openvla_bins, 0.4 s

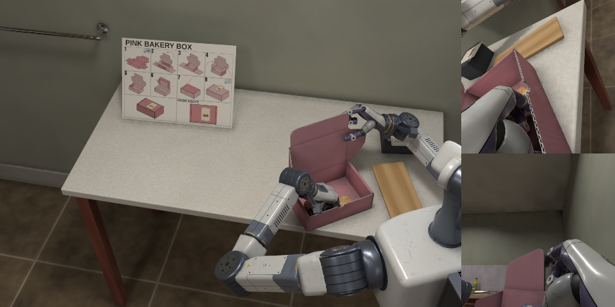R 346 -77 1869, -87 47 -12, -40 -84 -36, 33, tips 15 14 125, 15 81 126, 6 44 74, -10 40 66, -21 39 60. L 293 192 1913, 3 70 72, -92 31 -26, 29, tips 15 -16 124, 15 -76 125, 6 -43 74, -10 -40 66, -22 -39 60. Camera 1540, -5 -69 -72

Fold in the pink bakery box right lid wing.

127 127 129 128 128 128 90 128 128 128 128 128 128 128 128 128 128 128 128 128 128 128 128 128 128 128 128 128 86 128 128 128 127 127 128 128 128 128 128 128 128 128 128 128
